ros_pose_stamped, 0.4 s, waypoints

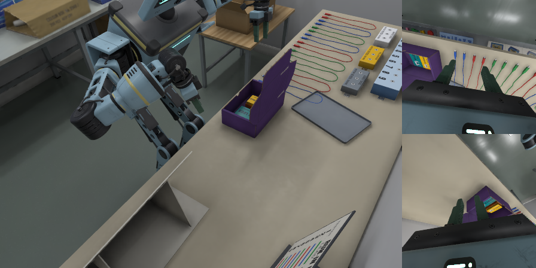R 459 -220 185, 22 25 -94, -80 60 -3, 26. L 391 327 167, 17 -19 -97, 10 98 -18, 60. Base. Camera 1016 -846 913, -46 52 -72, 79 61 -7
right_pose: {position: {x: 0.4594, y: -0.2196, z: 0.1852}, orientation: {x: -0.444, y: 0.880, z: 0.062, w: 0.155}}
right_gripper: {position: 0.0260}
left_pose: {position: {x: 0.3914, y: 0.3266, z: 0.1674}, orientation: {x: 0.040, y: 0.991, z: -0.094, w: 0.091}}
left_gripper: {position: 0.0600}
base: {forward: 0.0000, left: 0.0000, turn_left: 0.000}

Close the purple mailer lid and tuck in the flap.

right_pose: {position: {x: 0.5208, y: -0.1953, z: 0.2054}, orientation: {x: -0.518, y: 0.797, z: 0.190, w: 0.247}}
right_gripper: {position: 0.0435}
left_pose: {position: {x: 0.4968, y: 0.2953, z: 0.1758}, orientation: {x: 0.278, y: 0.909, z: -0.223, w: 0.217}}
base: {forward: 0.0001, left: 0.0000, turn_left: 0.000}
